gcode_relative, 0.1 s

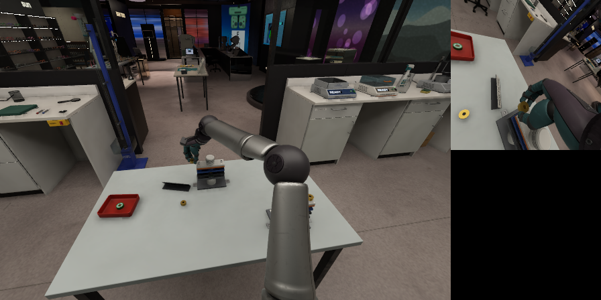R 721 101 177, 0 0 -100, 85 52 0, 17, tips 15 31 124, 25 63 125, 5 62 125, -10 42 56, -22 42 51. Base. Camera 29 130 672, 81 -22 -54, -26 -97 0

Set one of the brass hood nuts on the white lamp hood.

G91 G1 X2.4 Y-4.5 Z-5.0 A-0.1 B-0.2 C1.1 S1.9
